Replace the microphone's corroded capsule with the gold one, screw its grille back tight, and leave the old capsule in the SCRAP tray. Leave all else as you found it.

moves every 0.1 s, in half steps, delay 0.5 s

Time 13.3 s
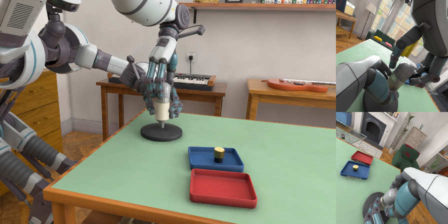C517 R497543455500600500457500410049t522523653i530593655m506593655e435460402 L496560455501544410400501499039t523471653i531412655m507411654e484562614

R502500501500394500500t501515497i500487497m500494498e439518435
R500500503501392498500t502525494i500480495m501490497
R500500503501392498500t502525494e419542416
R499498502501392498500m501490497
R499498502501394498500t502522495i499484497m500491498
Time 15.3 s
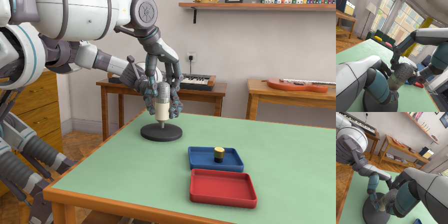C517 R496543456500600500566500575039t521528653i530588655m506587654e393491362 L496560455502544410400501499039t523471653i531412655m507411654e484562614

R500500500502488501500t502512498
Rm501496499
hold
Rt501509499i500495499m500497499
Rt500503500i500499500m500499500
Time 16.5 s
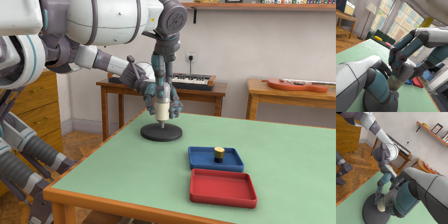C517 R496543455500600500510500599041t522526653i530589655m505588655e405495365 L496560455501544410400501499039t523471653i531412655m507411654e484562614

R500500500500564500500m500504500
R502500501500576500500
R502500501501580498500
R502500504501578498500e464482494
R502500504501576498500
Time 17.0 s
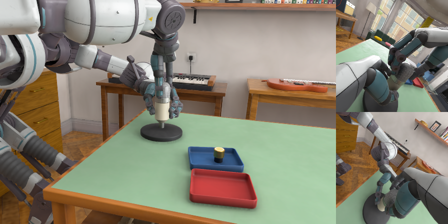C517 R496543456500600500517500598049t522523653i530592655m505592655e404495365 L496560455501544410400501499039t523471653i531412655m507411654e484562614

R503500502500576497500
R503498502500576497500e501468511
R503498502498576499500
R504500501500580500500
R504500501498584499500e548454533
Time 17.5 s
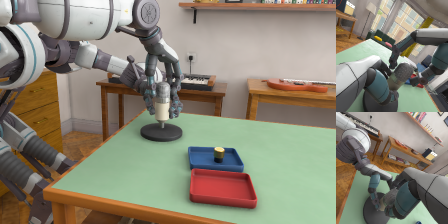C517 R496543456499600500572501569054t521521653i530595655m505596655e393491362 L496560455501544410400501499039t523471653i531412655m507411654e484562614

R504500501498590499500
R504500501497596500500e580438557
R504498501497602500500
R504500501497606500500
R506500499497608500500e594436591
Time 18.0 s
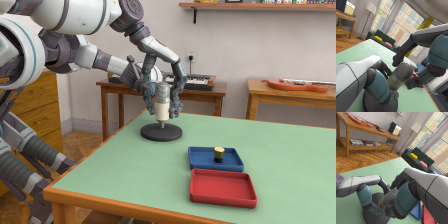C517 R496543456499600501600501509054t522521653i530595655m505596655e394482365 L496560455502544410400501499039t523471653i531412655m507411654e484562614

R504500498498608503500
R504502498498610503500e584466584
R503502500498610503500
R503502500498606503500
R501500498498588503500e545494546
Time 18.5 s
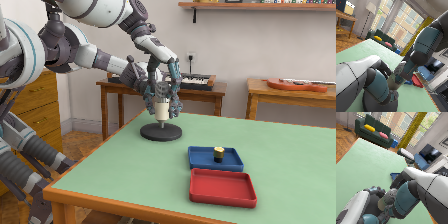C517 R497543456500600502572501431054t522521653i530595655m505596655e412467380 L496560455502544410400501499039t523471653i531412655m507411654e484562614

R501500498498564503500e534510524
R501500498499536502500
hold
R500500500
hold
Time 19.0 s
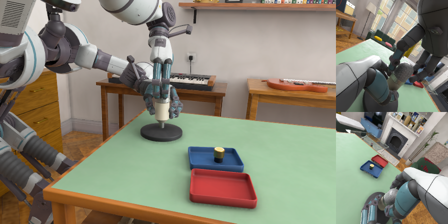C517 R497543456501600501485501401054t521521653i530595655m505596655e431459399 L496560455501544410400501499039t523471653i531412655m507411654e484562614

hold
hold
R503502500
hold
hold
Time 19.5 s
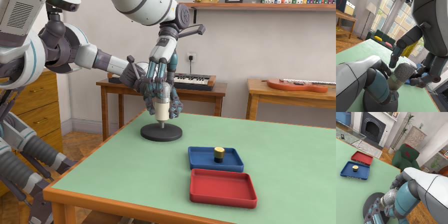C517 R497543455501600500456500410054t522521653i530595655m505596655e435460402 L496560455502544410400501499039t523471653i531412655m507411654e484562614

Rt500502500i500499500m501499500
Rt500505500i500496500m501496500
Rt500506500i500495500m500494500
R502502501500498500500i500495500m500494500
R502502501500494500500t500504500i500495500m500494500
R502502501500476500500t500504500i500499500 Lt497465488
R503500500500454500500t500505499i500495499m500498499e484504482
R502500501500426500500t501518496i500487497m500494498
R502500501500404500500t502529492i500479495m500490496e454512449
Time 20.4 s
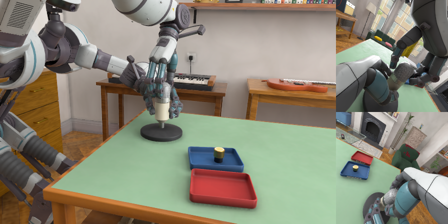C517 R497543455500600500457500410047t522524653i530592655m506592655e435460402 L496560455502544410400501499039t523471653i531412655m507411654e484562614

R500498503500394500500t501526493i500483496m500491497 Lt503464488
R499500502501392498500t501524494i500483496m501490497e428530423
R499498502501390498500t501522495i499485497m501491498
R500498500501390498500t501520495i499486497m501492498e408554410
R500498500501392498500t501518496i499488497
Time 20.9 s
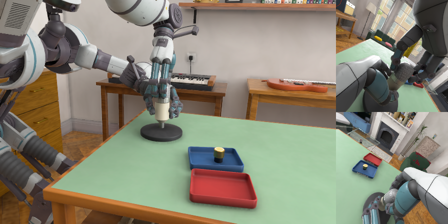C517 R497544455500600500486500401040t522528653i530589654m506588655e432460399 L496560455501544410400501499039t522471653i531412655m507411654e484562614

R500500500502396497500t500515497i500490498m501494498e407578417
R498500499502400497500t500513497i500491498e412568434
R498500499503406500500t500513498i500492499m500495499
R500498500503412500500t500512498i499493499
R501500498503416500500
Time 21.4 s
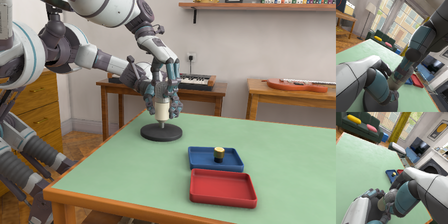C517 R497544456499600499572500431039t522528653i530588655m505588655e414468381 L496560455501544410400501499039t523471653i531412655m507411654e484562614

R500500497504420498500t500511498e470548477
R500500497503424500500t500510498i500494498m501496498
R502500497503426500500t500509499i500494499m501496499
R502500497502424501500i500494499e517532495
R502500497502422501500t500511498i500493499
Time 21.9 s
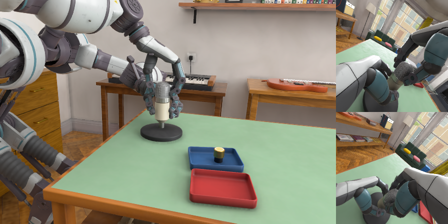C517 R496543456499600498600501510040t522528653i530588655m505588655e395482366 L496560455501544410400501499039t523471653i531412655m507411654e484562614

R501500498503422502500 Lt501464488
R501500498502422501500t499510498i499493499
R501500498500428503500t499509498i499494498
R503500500500440503500t499508499i499494499
R503500500500466503500
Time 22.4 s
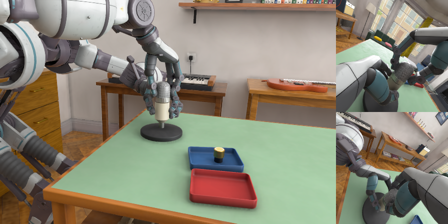C517 R496543456501600499571500570040t522527654i530588655m506588655e393491362 L496560455502544410400501499039t523471653i531412655m507411654e484562614

Rt499509498
Rt499510498
Rt498509498m500497499
Rt499506499i500496499m500498499
Rt500502500i500499500m500499500
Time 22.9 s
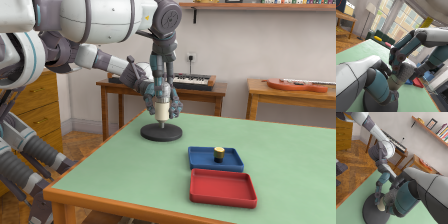C517 R496543455501600500515500599040t522527653i530588655m506588655e404494365 L496560455502544410400501499039t523471653i531412655m507411654e484562614

Rt500499500i500501500m501500500
Rm500501500
R501502498500502500500t500499500i500501500m500501500
Rt500499500i500501500m500501500
R502500501500506500500t500497500i500504500m500504500
R502500501500524500500t499494500i500507500m500508500e485506493
R502502501500546500500t499496500i500506500m500506500 Lt500464488
R500502500502564501500i500502500
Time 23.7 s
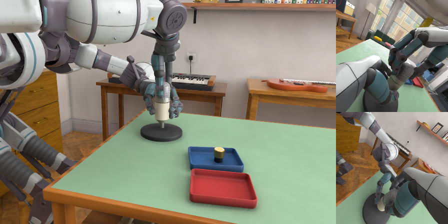C517 R496543455500600500511500599043t523525654i530590655m506589655e405494365 L496560455501544410400501499039t523471653i531412655m507411654e484562614

R502500501501574498500
R502500501501578498500m500499499
R500500503501578498500
R500500503501576498500e474476500
R503500502500576500500
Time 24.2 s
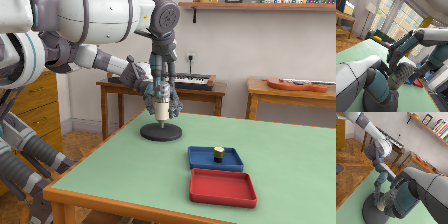C517 R496543455500600500532501595055t522521654i530596655m506596655e402495364 L496560455501544410400501499039t523471653i531412655m507411654e484562614

R503500502500576500500e504470511
R503500502498578499500
R503500502498582499500
R504500501498584499500e548454533
R504500501498588499500
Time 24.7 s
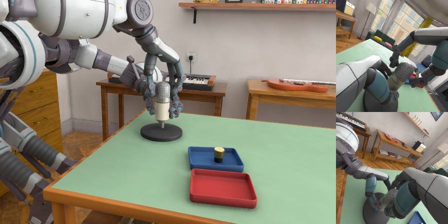C517 R496543456500600500584500554054t522521654i530595655m506595654e392489362 L496560455501544410400501499039t523471653i531412655m507411654e484562614

R504502501497596500500e578438556
R504500501497602500500
R504502501499606502500
R503500500498608503500e594438591
R502500497498610503500
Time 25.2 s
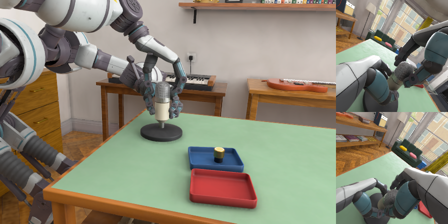C517 R497543456500600501599500486054t522521654i530595655m506595654e397479367 L496560455502544410400501499039t523471653i531412655m507411654e484562614

R504502498498610503500
R501502498498610503500e575476576
R500502500498604503500
R501502498498588503500e548498545
R501502498498566503500e535508527
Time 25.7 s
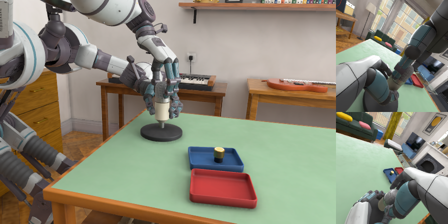C517 R497543456500600502550501413054t522521654i530595655m506595654e417464384 L496560455502544410400501499039t523471653i531412655m507411654e484562614

R501502498499536504500 Lt499465488
hold
R500500500
hold
hold
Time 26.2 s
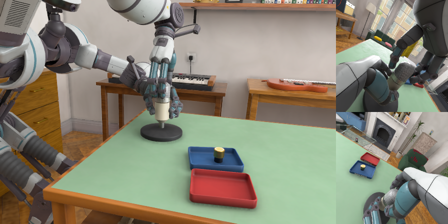C517 R498543455501600501466501406054t522521654i530595655m506595654e432458400 L496560455501544410400501499039t523471653i531412655m507411654e484562614

Ri500498499
Rt500504499i500495499m500496500
Rt500505500i500494500m500495500
Rt500505500
R502502501500494500500t499504500i500496500m500495500
R502500501500476500500t499504500i500499500m500496500e495504491
R502500501500454500500t499500500i500498500m500501500
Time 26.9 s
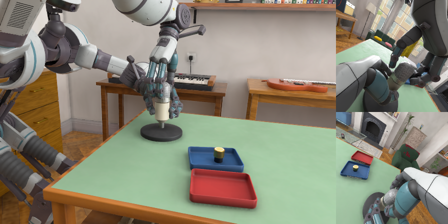C517 R497543455500600500457500410054t522521654i530595655m506595654e435460402 L496560455501544410400501499039t523471653i531412655m507411654e484562614

R502500501500426500500t501511498i500491498m500497499
R502500501500404497500t502523494i500483496m500493498e453510450
R500500503500394497500t502527492i500481495m500491497
R499500502501392498500t502524494i499483496e428530423
R499498502501390498500m501491497
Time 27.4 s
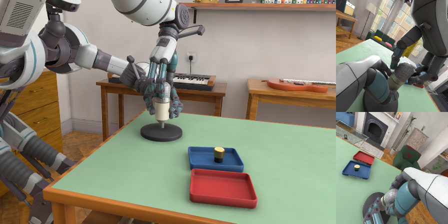C517 R497543455500600500463500407042t521526653i530590655m506589654e434460401 L496560455501544410400501499039t523471653i531412655m507411654e484562614

R500498500501390498500t501521495i499485497m501492498e408556410
R498498499501392498500t501520495i499486497
R498498499501396498500t500517496i499487497m501494498
R498498499501400498500t500516497i499488498m501494499
R500498497503404500500t500515497i500489498m501495499
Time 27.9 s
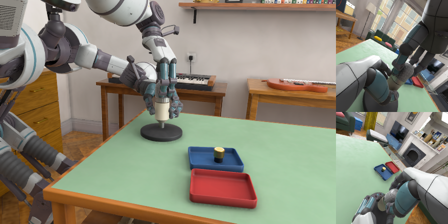C517 R497544456499600500541500409038t522529653i531587654m505588654e423463389 L496560455501544410400501499039t523471653i531412655m507411654e484562614

R500500497504410498500t500514497i500490498
R500500497504418498500t499513498
R500500497503422500500t499512498i499492498m500496499
R502500497502424501500t499511498e490540484
R502500497502424501500t499510498i499493499
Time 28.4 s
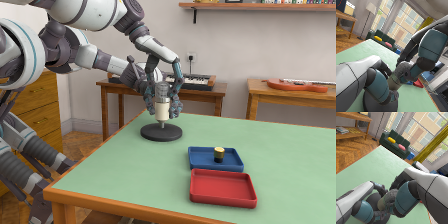C517 R497543456499600498598500478039t522528653i530587655m506588654e401477370 L496560455501544410400501499039t523471653i531412655m507411654e484562614

R501500496503424502500
R502500497503424502500
R502500497502422501500m501497499
R502500497502422501500t499509498e550520511
R502500497502428501500i500493498
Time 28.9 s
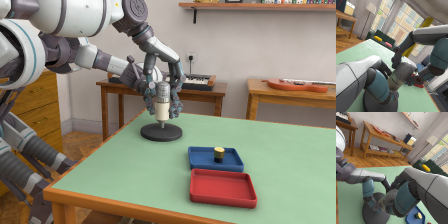C517 R496543456500600498587501549039t522528653i530587655m506588654e392488362 L496560455502544410400501499039t523471653i531412655m507411654e484562614

R504500498500440503500
R504500498500464503500t499510498
Rt499512498i499492498m500495499
Rt499515497i499490498
Rt499516497i499489498m500495499 Lt498465488
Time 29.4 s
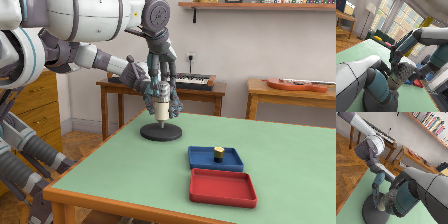C517 R496543456501600499537500593040t522528653i530587655m506588655e399494363 L496560455502544410400501499039t523471653i531412655m507411654e484562614

R503500500t499511498i500492499m500496499
Rt500503500i500498500m500499500
R503500500500502500500t500499500i500501500m500501500
hold
R503500500500502500500t500499500i500501500m500501500
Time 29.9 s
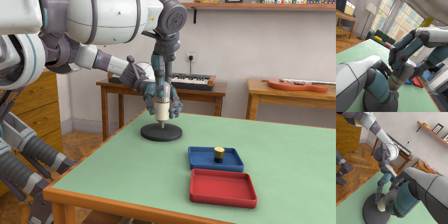C517 R496543455500600500510500600039t522528653i530587655m506588655e405495365 L496560455502544410400501499039t523471653i531412655m507411654e484562614

Ri500501500m500501500
R503502500500508500500t500497500i500504500m500504500
R501502498500526500500t499494500i499507500m500506500
R500500500500546500500
R500498500500564500500t499497500i500503500
R500500503500574500500e450488486
R502500504501578498500
R502500504501578498500
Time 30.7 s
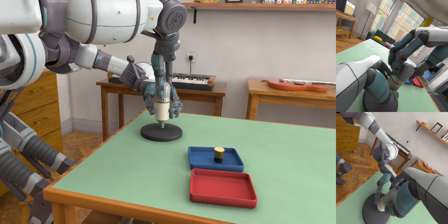C517 R496543455500600500512500599045t522525653i531590655m506591655e405495365 L496560455501544410400501499039t523471653i531412655m507411654e484562614

R502500501501576498500e474476500
R502502501501576498500
R503502502500576500500e503470510
R503500502498576499500
R504500501498580499500
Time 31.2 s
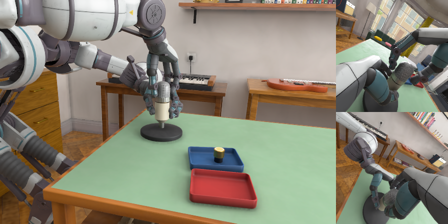C517 R496543456499600500562501578055t521520653i530596655m506596655e395492362 L496560455501544410400501499039t523471653i531412655m507411654e484562614

R504500501498584499500e548454533
R504500501499590502500e566452542
R504502501499596502500
R504502501497602500500
R503500502497606500500e593428586
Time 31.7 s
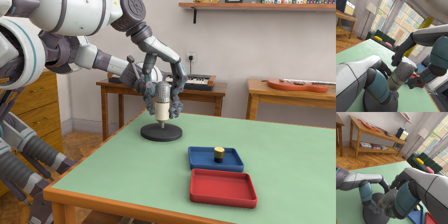C517 R496543456499600501597500523055t521520653i530596655m506596655e393484364 L496560455501544410400501499039t523471653i531412655m507411654e484562614

R503500500496608502500
R504502498498608503500e592452590
R504502498498610503500
R501502498498610503500e575478576
R500502500498606503500
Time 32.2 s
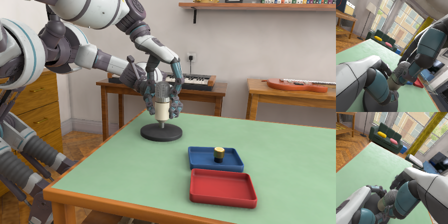C517 R497543456500600502584501445055t521520653i530596655m506596655e408470376 L496560455502544410400501499039t523471653i531412655m507411654e484562614

R500502500498588503500e547496547
R501500498498564503500e534508524 Lt503464488
R501502498499536504500
hold
hold
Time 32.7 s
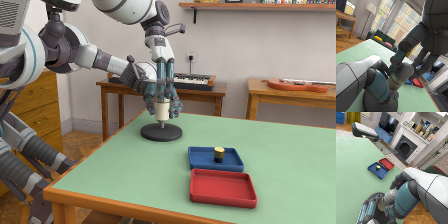C517 R497543455501600501504501400055t521520653i530596655m506596655e428459396 L496560455502544410400501499039t523471653i531412655m507411654e484562614

Rt500502500i499498500m500499500
Rt500505500i499495500m500496500
R500502500500498500500t500506500i500493500m500494500
Rt500505500i500493500
R500500500500494500500t500504500m500494500
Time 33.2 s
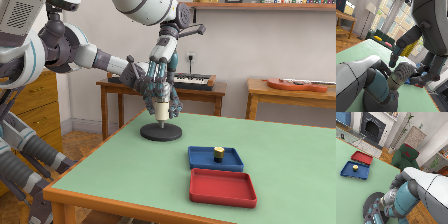C517 R498543455500600500456500410055t521520653i530596655m506596655e435460402 L496560455502544410400501499039t523471653i531412655m507411654e484562614

R503500500500478500500t500504500i500498500
R502500501500456500500t500510498i500491498m500497499e485504483
R502500501500436500500t501521495i500484496m500494498
R502500501501424498500t501518495i500485496
R502498501501418498500t501516496i499486497m500494498e455508454
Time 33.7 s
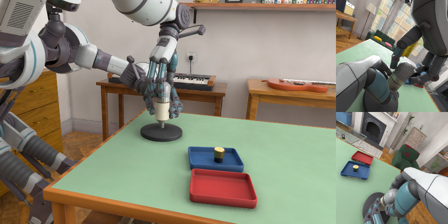C517 R497543455500600500457500410044t522525653i530590655m506590655e435460402 L496560455502544410400501499039t523471653i531412655m507411654e484562614

R502498501500418497500t501516497
R502498501500418497500e444524441 Lt501464488
R499498502501418498500t501516497i500488498
R499498502500418500500t501515497i500489498m501495499
R499498502500418500500t501513498i500490498m501496499e432544434
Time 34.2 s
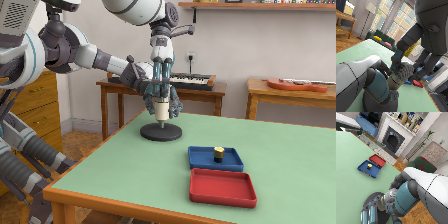C517 R497543455499600500497500400039t522528653i530587655m506588654e430460397 L496560455501544410400501499039t523471653i531412655m507411654e484562614

R499500502501418498500t501511498i500491498
R500500500503418500500t501510498m500497499
R500500500503418500500t501509498i500493498e430564440
R500500500503418500500t501508498
R498500499503418500500t501508499
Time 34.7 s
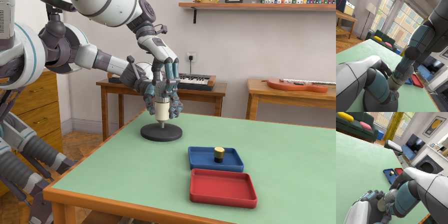C517 R497543456499600499570500429039t521528653i530587655m506587654e413468380 L496560455501544410400501499039t523471653i531412655m507411654e484562614

R498500499503418500500t501511498i499492498e452558465
R498500499503420500500t501515498i499490498m501496499
R500500497502422501500t501515497i499489498
R500500497502422501500
R501500498502424501500t500513498i500489498e506532492
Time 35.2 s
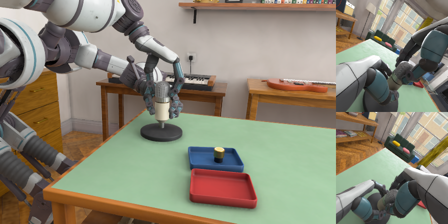C517 R497543456500600499599500486040t521527653i530587655m505587654e400480368 L496560455501544410400501499039t523471653i531412655m507411654e484562615

R501500498502424501500t500511498i500490498m500496499
R501500498500424503500i500491498
R501500498500426503500t499510498m500497499
R501500498500434503500t499509498i499492498
R501498498502446504500
